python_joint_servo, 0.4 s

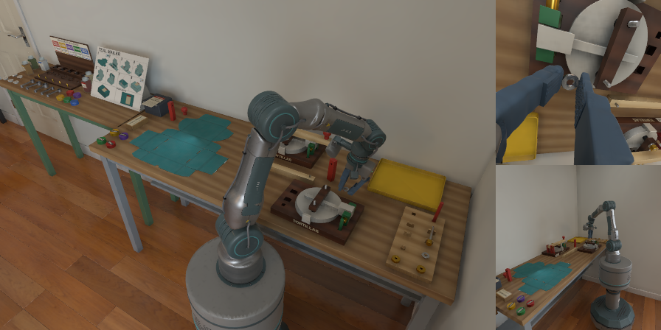R joints 27 10 110 11 66 -36, 431 -160 132, -2 20 -98, -6 98 20, 22. Torso joints 62. Base. Camera -508 -497 987, 60 50 -62, 63 -78 -2
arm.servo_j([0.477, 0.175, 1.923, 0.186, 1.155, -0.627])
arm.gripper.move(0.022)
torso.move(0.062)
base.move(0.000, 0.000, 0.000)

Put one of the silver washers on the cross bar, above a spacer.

arm.servo_j([0.313, 0.137, 1.986, 0.217, 1.103, -0.503])
arm.gripper.move(0.018)
